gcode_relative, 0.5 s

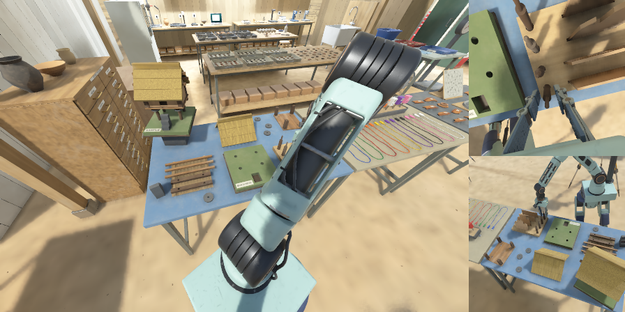R 193 -482 62, 1 0 -100, -39 -92 0, 37. Base. Head -39 47. Camera -17 85 652, 53 -43 -73, -63 -78 0

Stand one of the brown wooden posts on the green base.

G91 G1 X0.4 Y-0.3 Z-3.8 A0.0 B0.0 C0.0 S0.0
